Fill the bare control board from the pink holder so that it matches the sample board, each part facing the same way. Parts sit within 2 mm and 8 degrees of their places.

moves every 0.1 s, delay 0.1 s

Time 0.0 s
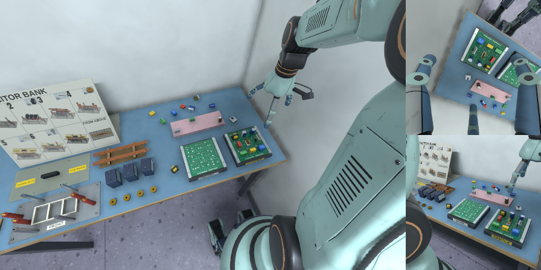C558 R560614353500600500404500472142t500418647i571541647m429541647e549510278

hold
R499499501
R496496504
R488496511499500499500
R479499520
R470504530498499498500
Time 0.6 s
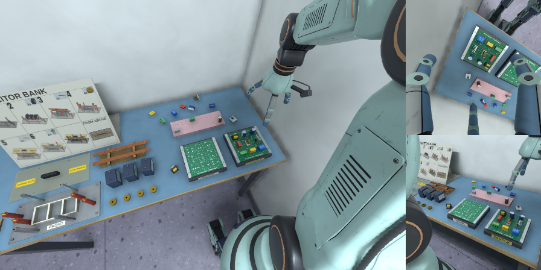C558 R558613355501600499404501472142t500418647i571541647m429541647e548510279

R464509536498499498500
R459514540498500498500
R459515540498500498500
R459516540498499498500
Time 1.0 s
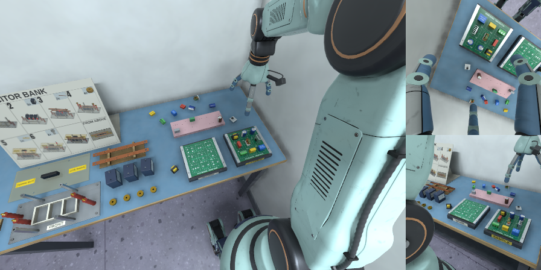C558 R544616370505600496404503472142t500418647i571541647m429541647e545517294

R459516540499499498500
R461518539499500499500
R462520537499500499500
R465527534499499499500
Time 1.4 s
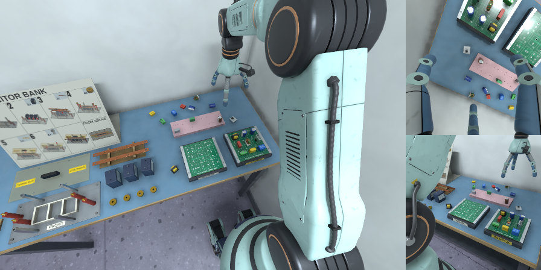C558 R526623387508599493405505471142t500418647i571541647m429541647e537532311

R470535530499499499500
R475542526499500499500
R477547523500500499500
R480546520
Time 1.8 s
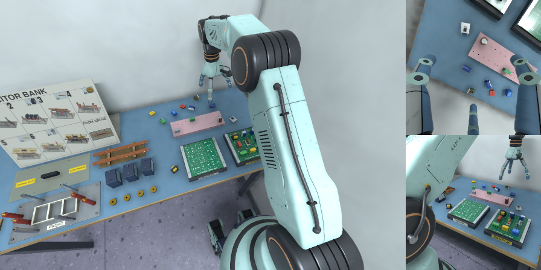C558 R513638400511599490405507470142t500418647i571541647m429541647e528553326

R485541516500499500500
R491531510
R496519505
R498508502501500500500
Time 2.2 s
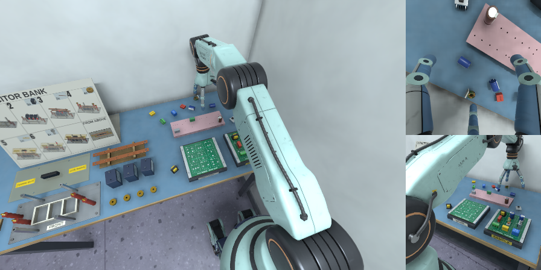C558 R506655407512599489405508469142t500418647i571541647m429541647e524573333

R500504501
hold
hold
hold
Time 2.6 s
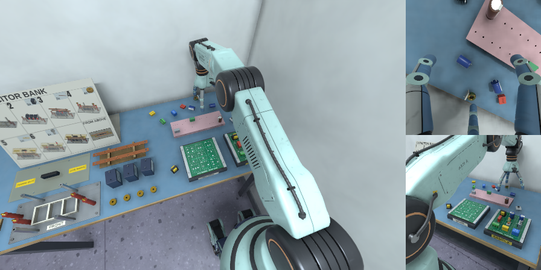C558 R506657408512599489405508469142t500418647i571541647m429541647e523575334

R500502501
R501505502
R501509503
R501511503500501500500
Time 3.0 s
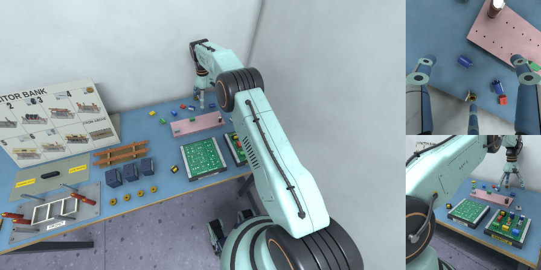C558 R506659408512599490405508469142t500418647i571541647m429541647e523576334

R501512501
R501510501
R500507500
R500504500
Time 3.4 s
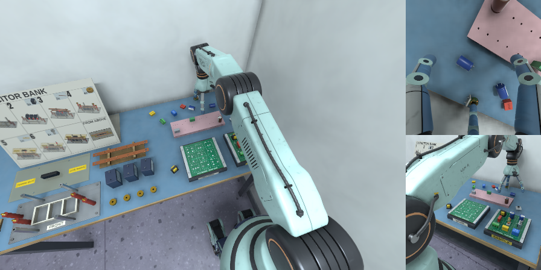C558 R507664409512599489405508470142t500418647i571541647m429541647e523580335

hold
hold
hold
hold
R501501500
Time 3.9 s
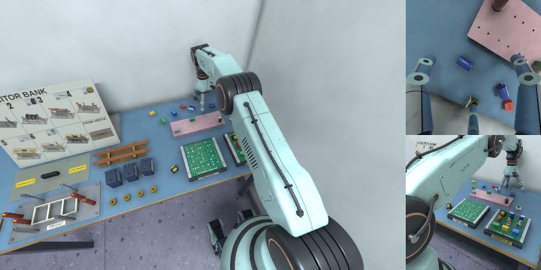C558 R506664409511599490405508470142t500418647i571541647m429541647e523580335

R505502499
R509502499
R514502500499500499500
R517501500
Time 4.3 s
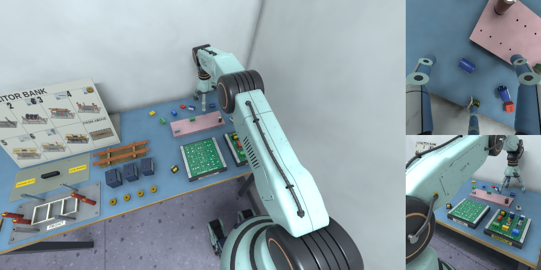C558 R509664409511599490405507470142t500418647i571541647m427544645e524579335

R518501499m503495502
R519501499m504495503
R519501499m505495503
R519501500
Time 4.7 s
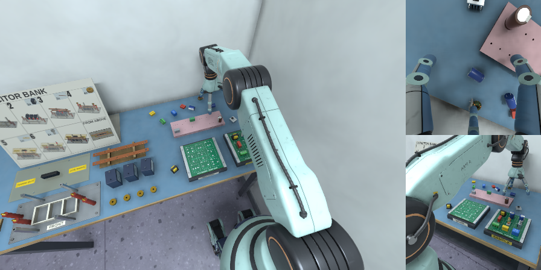C558 R517664409511599490405507470142t500418647i571541647m426543645e528575335

R518502500m506495503
R519502499m506495503
R519502499
R519502500m506494503
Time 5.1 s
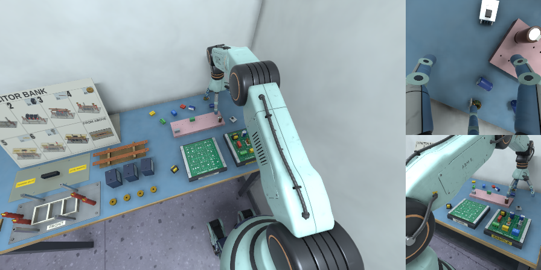C558 R524664409511599490405507469142t500418647i571541647m428542646e532572335

R519502499m506495503
R520502499
R519502499
R519502499
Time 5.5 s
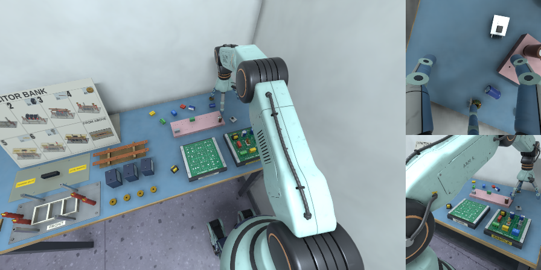C558 R532664409511599490405507469142t500418647i571541647m428541646e536570335

R518502499m506495502
R519502499
R520503500
R519503500
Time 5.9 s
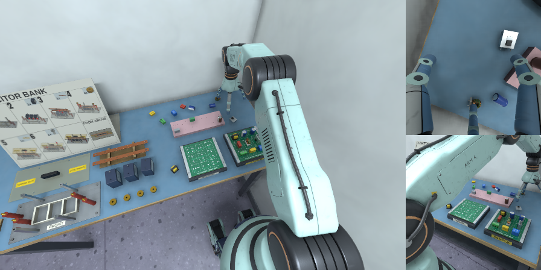C558 R540664409511599490405507469142t500418647i571541647m430540647e539568335

R517502499
R515502499
R511500499
R507497500
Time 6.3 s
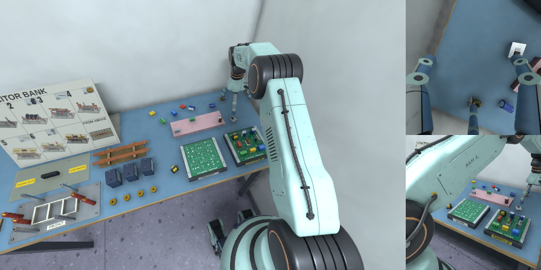C558 R546664408511599490405507469142t500418647i571541647m430541646e543567335

R503491500
R500486500m500500501
R499485500m496503499
R500489500m496504498
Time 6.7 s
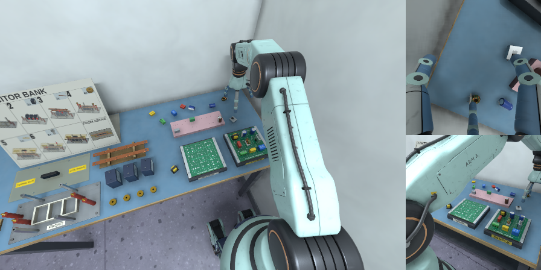C558 R547659408512599489405508470142t500418647i571541647m433537648e543566334

R500494500
R500497500m498502499
hold
hold
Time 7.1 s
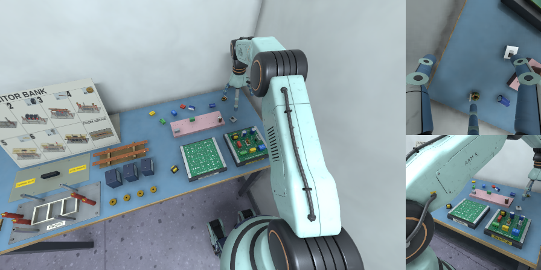C558 R547657408512599489405508470142t500418647i571541647m429541647e543564334

hold
R498497501501502500500
R495494503501505501500t500506500i495497500m506497500
R487493507502513502500t500512500i490494500m511494500
R479495512503522504500t500512500i490494500m510494500
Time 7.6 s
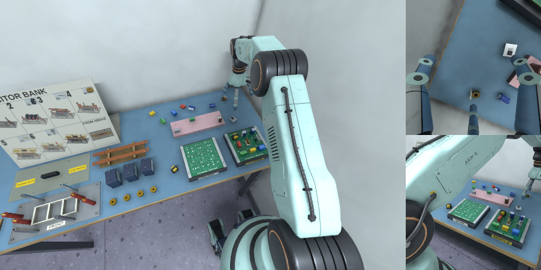C558 R546656409511599490404508473142t500419647i570540647m430541647e543564334

R471502516504530506500t500510500i491495500m509494500
R467511517503533507500t500506500i491495500m509494500
R471517516502529507500t500505500i491495500m510494500
R480519512501521505500t500505500i491495500m510495500
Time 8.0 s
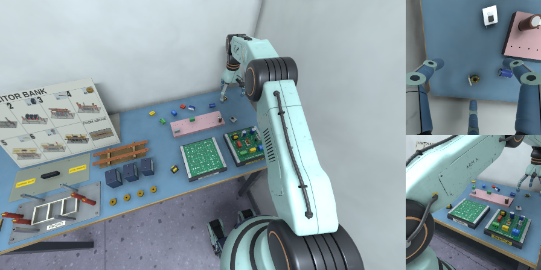C558 R534656415500600492401501514117t500433647i557533647m443533647e541572336

R489516506501512503500t500506500i491495500m510495500
R495511503501505502500t500507500i491495500m510495500
R498505501t500508500i491495500m510494500
Rt500508500i490494500m510494500
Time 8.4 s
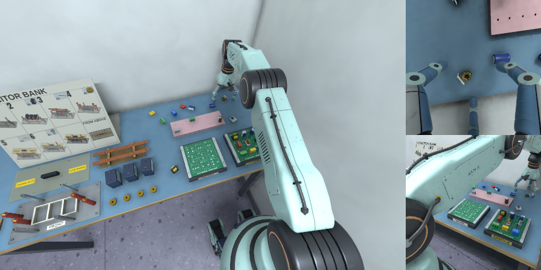C558 R528663418494600494406496534095t500440647i547527647m454527647e540580338

Rt500508500i490494500m510494500
Rt500508500i490494500m511494500
Rt500508500i489494500m511494500
R500501500t500511500i494497500m505497500
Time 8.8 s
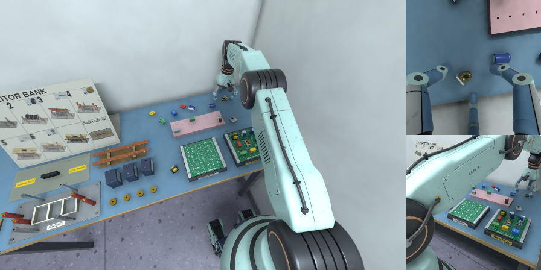C558 R528663419493600494406496534071t500450647i536521647m466520647e540580338

Rt500512500i495497500m504497500
Rt500512500i496498500
Rt500503499i494496498m506496498
Rt500512496i483490493m517490493
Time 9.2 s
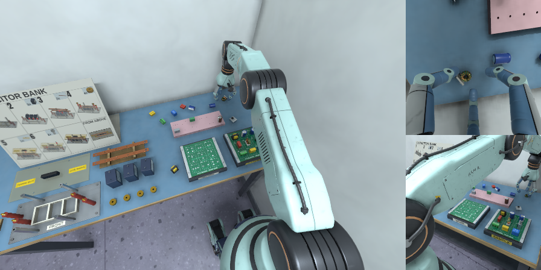C558 R528664419493600494406496534052t500463647i528516647m472516647e540580338

R501501500t500504499i496498499m503498499
R501503500t500512497i490494496m509495496
R501506500t500499502i509505503m491506503
R502509500
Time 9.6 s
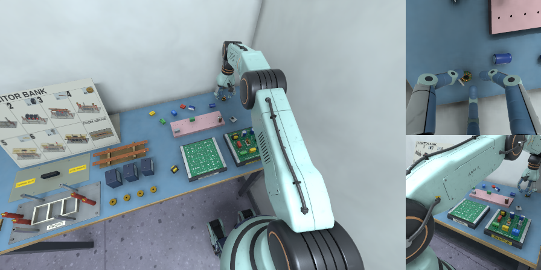C558 R529664419493600494406496534032t500471645i519511644m481511644e540580338

R502511500i509505503
R501511500500501500500
R500508500
R500505500
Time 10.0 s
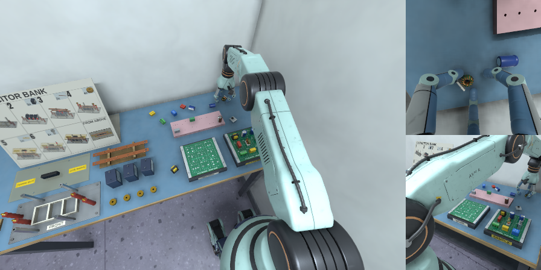C558 R529668419493600494406496535044t500470647i526515646m475515646e540582339

R500503500
Rt500499500
hold
Rm499500501
Rt500498501
hold
R500502500
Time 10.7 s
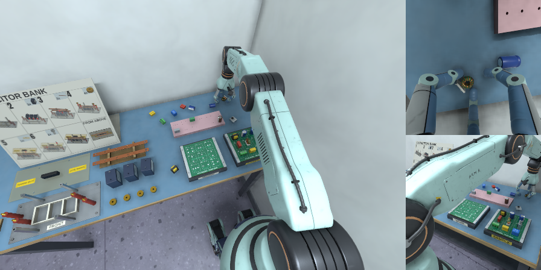C558 R529669419493600495407496535044t500470646i526515646m474515646e540583339

Rt500508500i492496500m507496500
R500502500t500502499i497499499m503498499
Rt500505499i494497498m506496498
Rt500504499i495497498m506497498
hold
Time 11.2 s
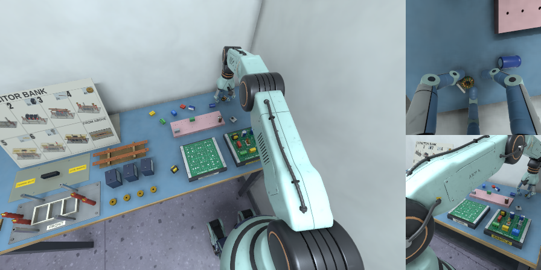C558 R529669419493600494406496535034t500473646i521513645m479512645e540583339

hold
Rt500503499
Rm501498499
hold
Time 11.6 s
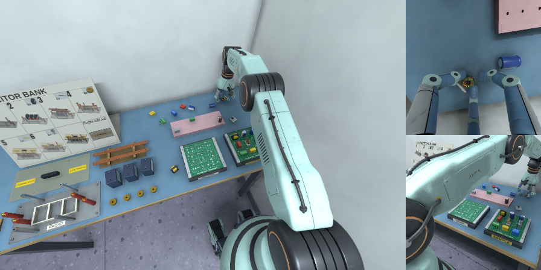C558 R529669419494600494406496535028t500476646i517510644m482512645e540583339

R499499500
R499494500500499500500m501497500
R498488496499497499500
R495481488496493499500
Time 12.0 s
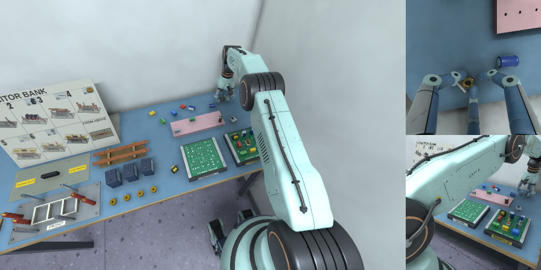C558 R529668418494600494406496534028t500476645i517510644m481511645e540582339

R490478478492487498500m503497499
R485480468487480497500i499499500
R482485460484475498500
R480491455481472499500t500503500
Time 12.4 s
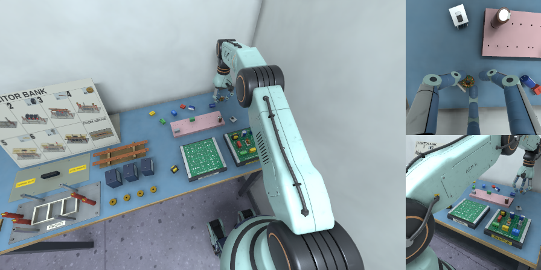C558 R524659407500598480401502512027t500476645i517510644m482511646e537576337

R479495453480472501500
R479498453479473503500
R479498453478474505500
R479499453476474506500
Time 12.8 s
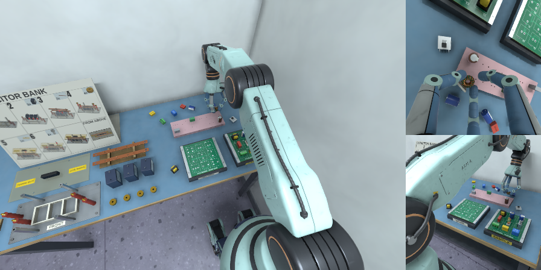C558 R515657387510588454404497471026t500476646i516509644m482511646e529574335

R480501454477476507500
R481504456477479508500
R483508461479482509500
R488513473485488507500
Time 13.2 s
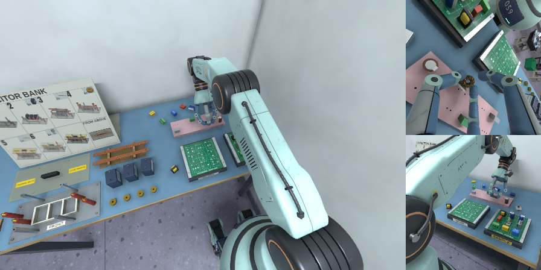C558 R507657367521571433420472446026t500477646i516509644m482511646e521578333

R493514484491494504500
R497513492495497502500
R499509498
hold
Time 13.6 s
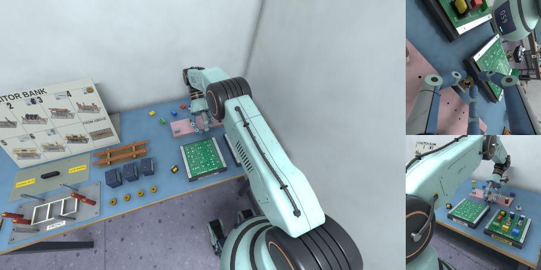C558 R504662361523564427427461443025t500478646i516509644m483510645e517583333

Rt500502499i499499500m502499499
R500500500t500500501i502501502m499501502
Ri502501501m499501501
Rt500502500i498499500m502499500
Rt500503499i496498499m504498499
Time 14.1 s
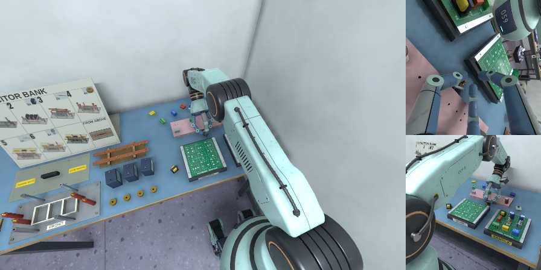C558 R504663361523564427427461443024t500479646i518510645m483509646e517585333

Rt500503499m504498499
Rt500502499
R500500500501500500500t500501500m501500500
R501500499503500501500t500497501i504502501m496503501
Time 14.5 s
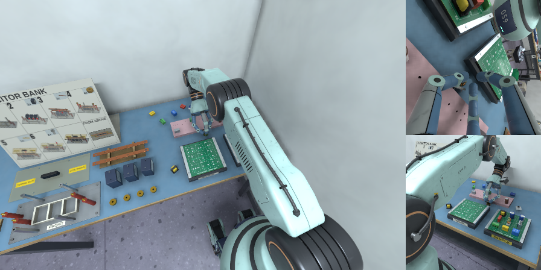C558 R504663361523564427427461443016t500482645i514508644m487507645e517585333

R501500499507500502500t500492502i508505502m491505502
R502500499511500503500t500491501i509506502m490506502
R503499498513501504500
R503499498514501505500i504502501
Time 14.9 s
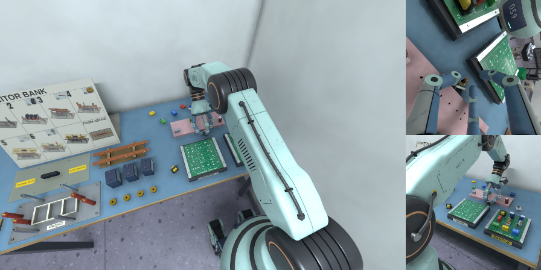C558 R505664360521573435429466439033t500475647i521512646m479512646e518575332

R502499499512500504500
R501500499508500502500
R501500500505500501500
hold
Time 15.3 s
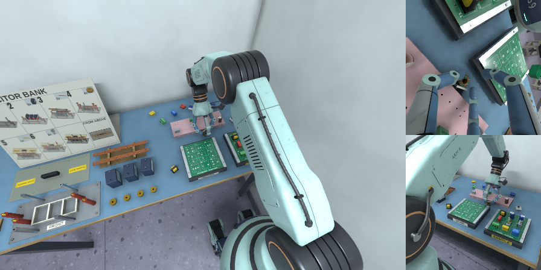C558 R506664360517583447430472435038t500473646i523513647m477514647e520562328

R500500501501500501500
R500500500
hold
hold
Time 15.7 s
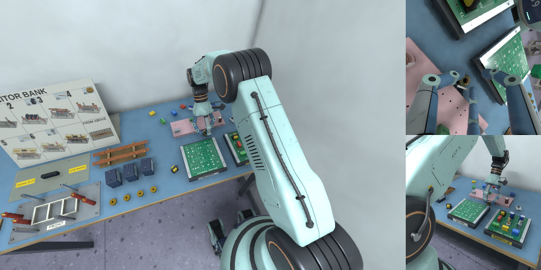C558 R506664360516584448430472434038t500473646i523513647m477514647e520560327

hold
R500502500
R500504500
R500505500
R500506500
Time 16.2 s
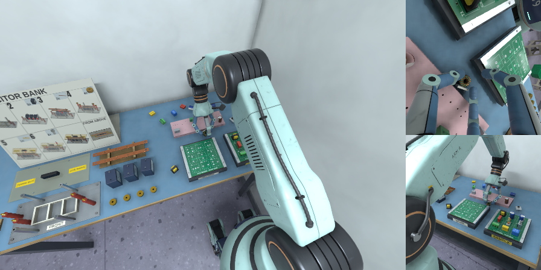C558 R506665360516584448430472434038t500473646i523513647m477514647e520561327

R500506500
R499505500
R499503500
R500503500
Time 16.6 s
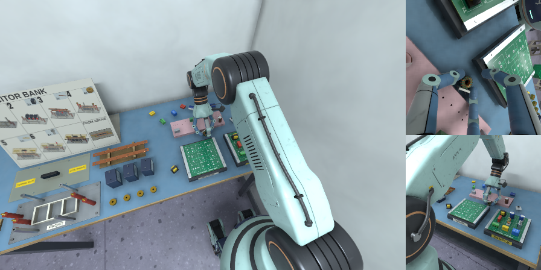C558 R506667360516584448430472434038t500473646i523513647m477514647e520562328

hold
hold
R500500500500501500500
hold
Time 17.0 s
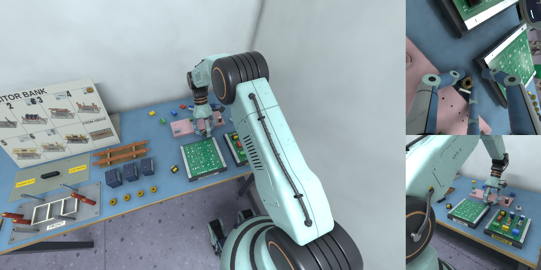C558 R506668360516584448430472434037t500473646i523513647m477514647e520563328

hold
Rt500504501i495497500m505497500
hold
Rt500505500i495497500
Rt500502499i497499499m502498499
